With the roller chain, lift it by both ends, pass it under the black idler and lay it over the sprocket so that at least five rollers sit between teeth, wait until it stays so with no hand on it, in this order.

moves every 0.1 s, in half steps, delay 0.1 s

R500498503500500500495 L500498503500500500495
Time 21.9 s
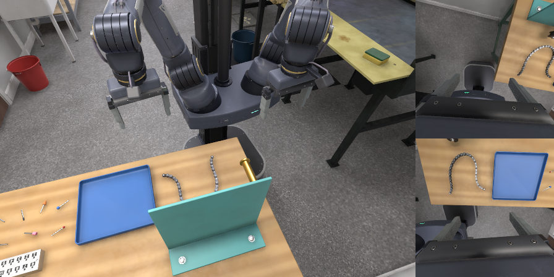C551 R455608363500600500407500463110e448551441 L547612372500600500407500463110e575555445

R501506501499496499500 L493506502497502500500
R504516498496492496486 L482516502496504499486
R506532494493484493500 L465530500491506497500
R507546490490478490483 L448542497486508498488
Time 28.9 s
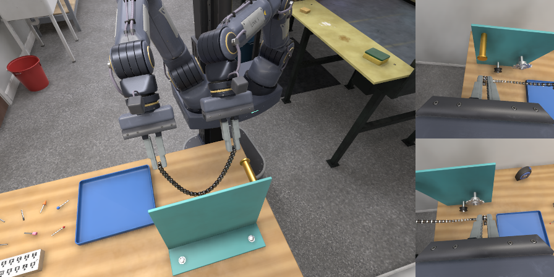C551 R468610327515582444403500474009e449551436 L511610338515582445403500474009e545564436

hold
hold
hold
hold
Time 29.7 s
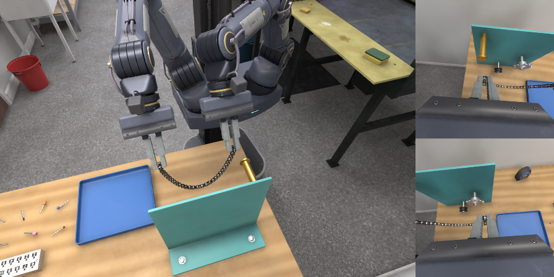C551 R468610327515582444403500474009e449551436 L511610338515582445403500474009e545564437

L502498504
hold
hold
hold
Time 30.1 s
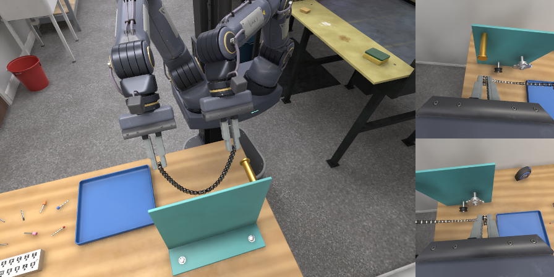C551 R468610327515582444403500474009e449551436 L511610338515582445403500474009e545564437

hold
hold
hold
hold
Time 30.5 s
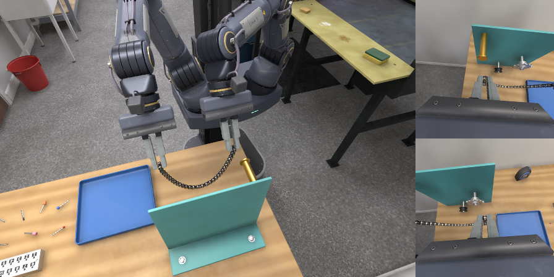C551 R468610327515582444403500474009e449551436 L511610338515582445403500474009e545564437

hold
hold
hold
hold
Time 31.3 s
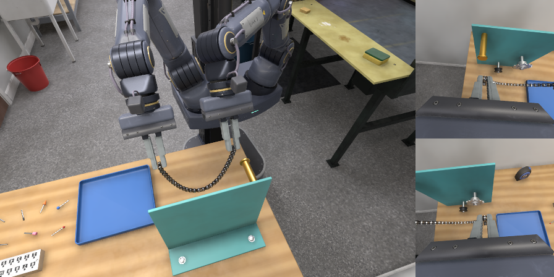C551 R468610327515582444403500474009e449551436 L511610338515582445403500474009e545564437

hold
hold
hold
hold
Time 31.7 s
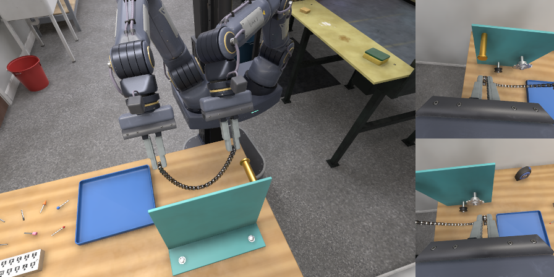C551 R468610327515582444403500474009e449551436 L511610338515582445403500474009e545564437

hold
hold
hold
hold
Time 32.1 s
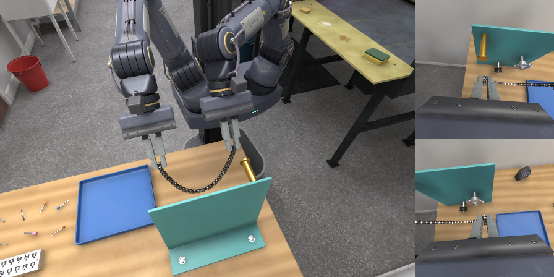C551 R468610327515582444403500474009e449551436 L511610338515582445403500474009e545564437

hold
hold
hold
hold
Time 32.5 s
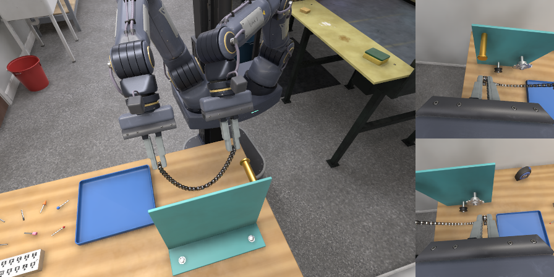C551 R468610327515582444403500474009e449551436 L511610338515582445403500474009e545564437

hold
hold
hold
hold
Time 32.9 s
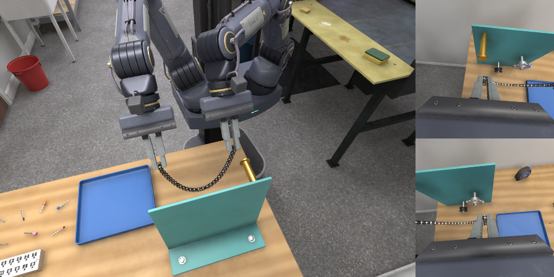C551 R468610327515582444403500474009e449551436 L511610338515582445403500474009e545564437

hold
hold
hold
hold
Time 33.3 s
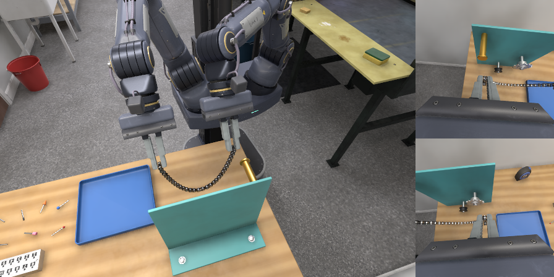C551 R468610327515582444403500474009e449551436 L511610338515582445403500474009e545564437

hold
R502494504 L500508503
R504488504 L500520503
R509482505 L497540503
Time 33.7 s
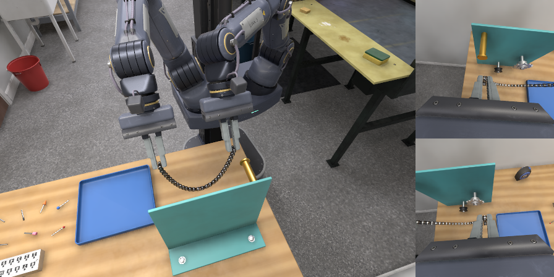C551 R468609327515582445403500474009e449551437 L510612338515582445403500474009e545564437

R514476505 L494554500
R520472508 L490570499
R526470508 L487576499
R528468508 L487578496
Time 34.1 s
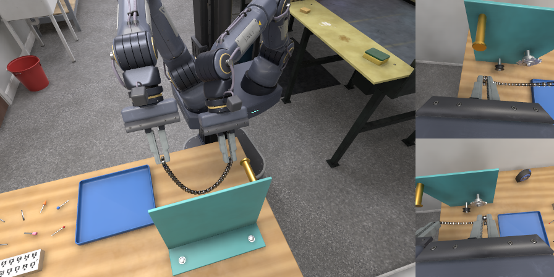C551 R472604328515582445403500474009e448551437 L508626338515582445403500474009e542567435

R527468504 L488574492
R525472497 L494568483
R522478488 L501556476
R519484480 L506538467
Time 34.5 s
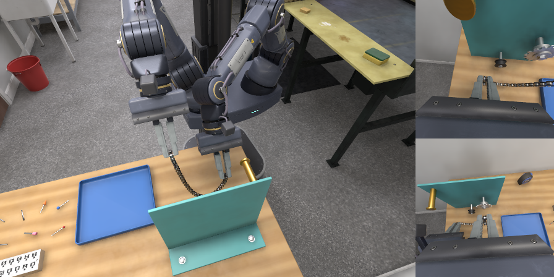C551 R477599327515582445403500474009e449551435 L507641334515582445403500474009e538572430

R516490474 L510520463
R513494471 L512508459
R512496470 L513500457
R509496473 L512498461
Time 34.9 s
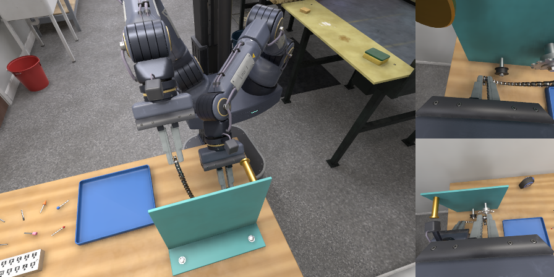C551 R480598320515582445403500474009e452551429 L509644325515582445403500474009e539579424

R508498477 L511496469
R505496483 L507496479
R504494490 L507496487
R503480497 L504500496
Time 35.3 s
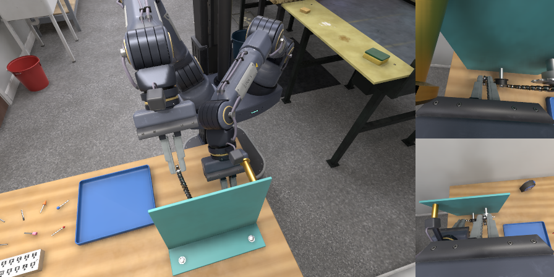C551 R481598316515582445403500474009e453552425 L510644319515582445403500474009e539583420

R503468503
R507460504
R511458505 L503500503
R524466509 L504504504
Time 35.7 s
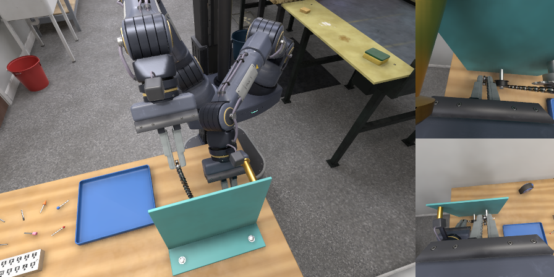C551 R482591316515582445403500474009e454552424 L510644319515582445403500474009e539584420

R536478512 L507510504
R543488510 L509514508
R541492506 L510518510
R533494503 L507516513
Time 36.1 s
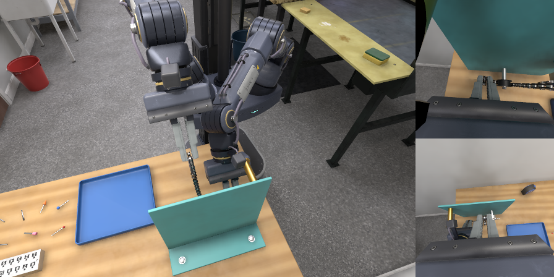C551 R490588317515582445403500474009e455552423 L512647320515582444403500474009e540583420

R523494499 L505514513
R511496497 L503508511
L503504508
R501498501
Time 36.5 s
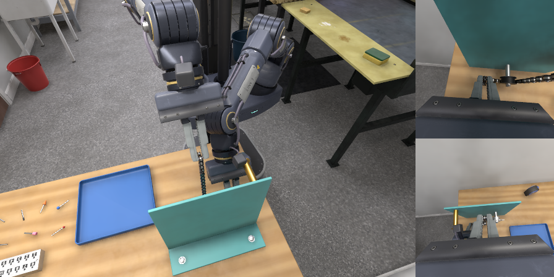C551 R492588316515582445403500474009e456552422 L513650322515582445403500474009e540581421

hold
hold
hold
hold
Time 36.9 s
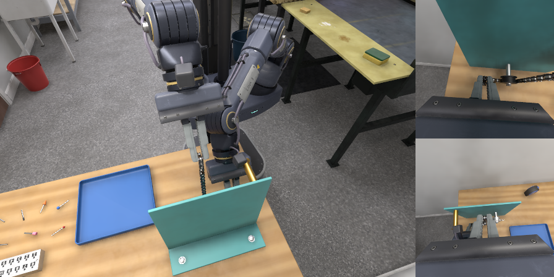C551 R492588316515582445403500474009e456552421 L513650322515582445403500474009e540581421

hold
hold
hold
hold
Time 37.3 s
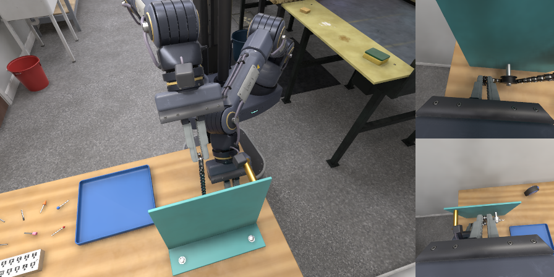C551 R492588316515582445403500474009e456552421 L513650322515582445403500474009e540581421

hold
hold
R490496499
R477496495
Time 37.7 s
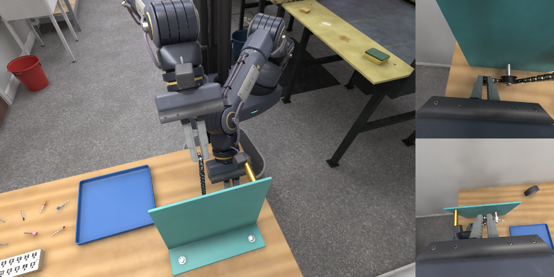C551 R492588316515582445403500474009e456552421 L513650322515582445403500474009e540581421

R459498491
R447500489
R440504487501500493500
R439510486503500489500
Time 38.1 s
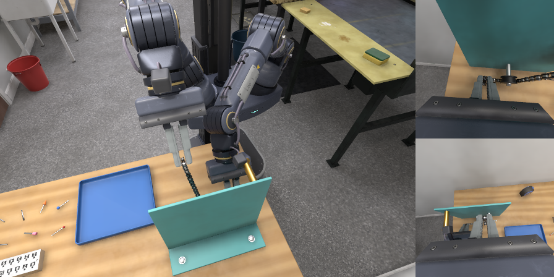C551 R482589313517582445403502474009e455552421 L513650322515582445403500474009e540581421

R439514486504500484500
R442518486504500482500
R445522489505500480500
R445526489505500480500
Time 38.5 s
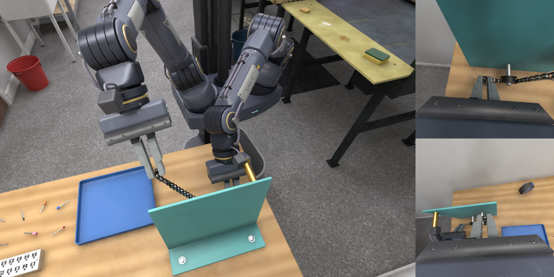C551 R469593310527581448405516474009e452554418 L513650322515582445403500474009e540581421

R447532489505502480500
R449536490504502479500
R452542490504502479500
R453548491505500477500
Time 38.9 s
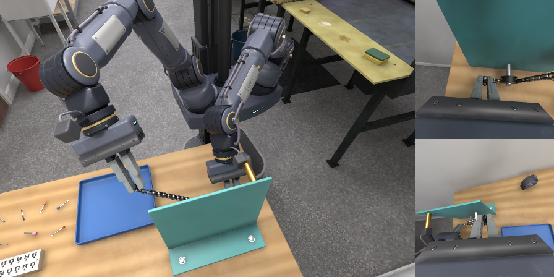C551 R458603307541577452409533475009e449557413 L513650322515582445403500474009e540581421

R459556491505500477500
R464562494506502476500
R470568497506502473500 L501500501
R479572499508502472500 L503506503
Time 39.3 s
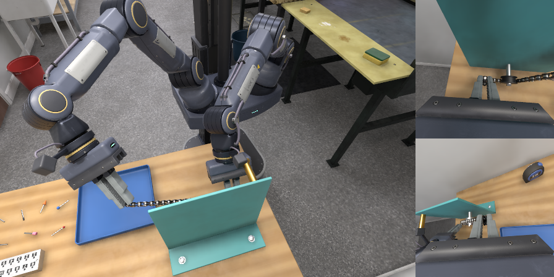C551 R452615305554571455416549477009e444563406 L513650322515582444403500474009e540581421

R489578500508502472500 L504514504
R497580503508500472500 L504518504
R510580507508500474500 L506522503
R521578509508500477500 L507526504
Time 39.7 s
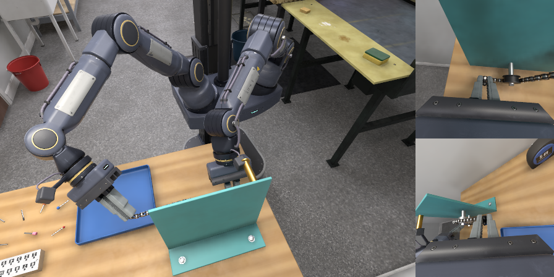C551 R452630305567561458428566480009e438570400 L513654322515582445403500474009e540582421

R534574513 L507528504
R543566516501500496500 L506524506
R547552517 L504516504
R544536517 L504508504
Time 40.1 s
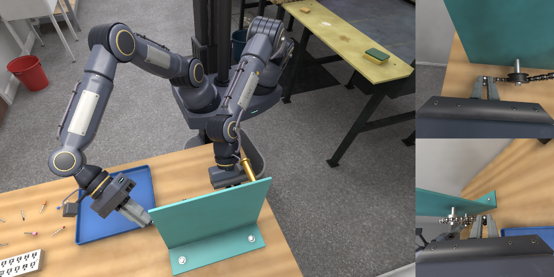C551 R459643307571557459432571481009e437573398 L514659322515582444403500474009e539583420

R536526515503500503500
R526516511 L504500501500500500500
R514508508
R507506507
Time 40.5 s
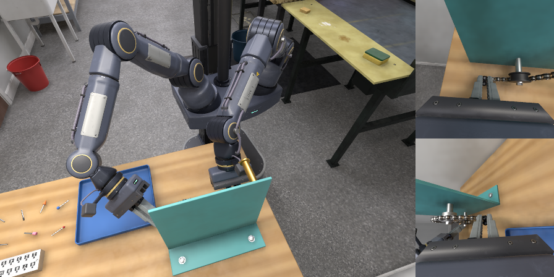C551 R464646308571557459432571481009e438572398 L514659322514582444403500475009e539583420

hold
hold
R507502504
R511500505501500501514 L503498503500500500514
R510500507501500501513 L504498504500500500513e507502496
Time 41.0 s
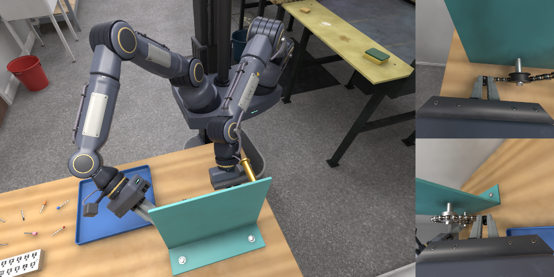C551 R465646309571557459432571481009e438572398 L514659322514582444403499475009e539583420

hold
hold
hold
hold
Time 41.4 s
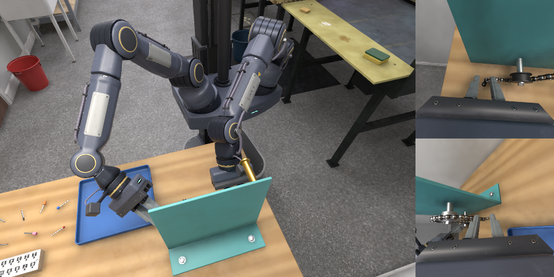C551 R466647309571558459432571482022e439572399 L515659322514582444403500475022e541583420

hold
R500496508 L499494507
R496494516 L496490516
R488490527499500501500 L494482530
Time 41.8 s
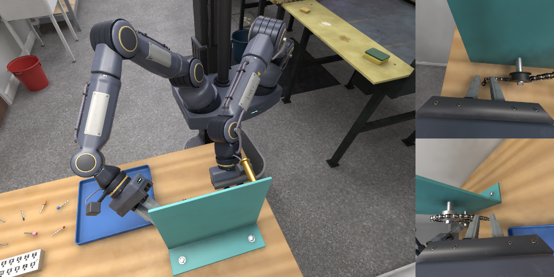C551 R465646311571558459432571482022e438571399 L514658324514582444403500474022e540582421

R483484536497500506500 L491472538
R481472543496500513500 L488458544
R483462547495500520500 L488446547
R486456547494500527500 L489438550
